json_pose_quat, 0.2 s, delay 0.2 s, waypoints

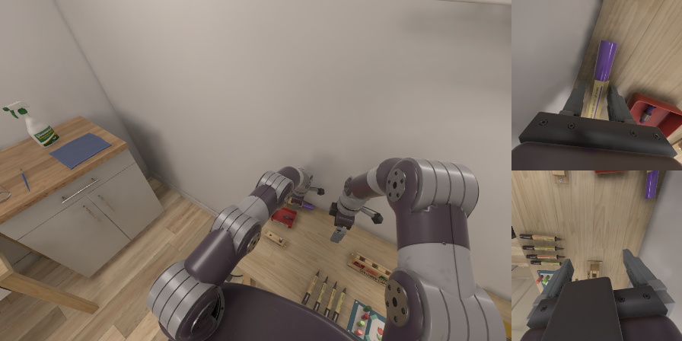R 462 -123 163, 0 0 -100, 100 0 0, 94. L 622 35 17, 17 0 -99, -99 2 -17, 42. Base. Camera 19 27 846, 64 23 -73, 34 -94 0
{"right": {"position": [0.462, -0.123, 0.163], "rotation": [0.001, -0.706, -0.708, -0.001], "gripper": 0.094}, "left": {"position": [0.622, 0.035, 0.017], "rotation": [0.058, -0.699, 0.710, -0.060], "gripper": 0.042}, "base": [0.000, 0.000, 0.000]}

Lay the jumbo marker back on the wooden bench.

{"right": {"rotation": [0.004, -0.703, -0.711, -0.006]}, "left": {"position": [0.622, 0.036, 0.017]}, "base": [0.000, 0.000, 0.001]}
